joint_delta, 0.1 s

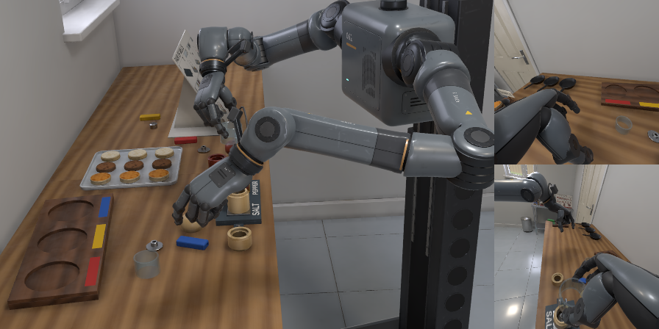R joints 45 52 -37 128 78 -70 39, 463 1 1077, -32 27 -91, 74 67 -6, 32, tips 17 12 124, 26 76 125, 6 44 63, -13 42 57. L joints 12 71 -10 116 57 -61 69, 598 338 1045, 15 -43 -89, -91 -41 5, 44, tips 17 -5 123, 27 -88 125, 6 -44 75, -13 -40 67. Torso joints 693. Base. Camera 751 1387 1610, -21 -89 -41, -97 25 -6

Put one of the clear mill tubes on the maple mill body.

R487485474496470519491485t502513499i499488498m500500500r500499500 L500500500501500500501501t500500500i500500500m500500500r500500500 B500500500
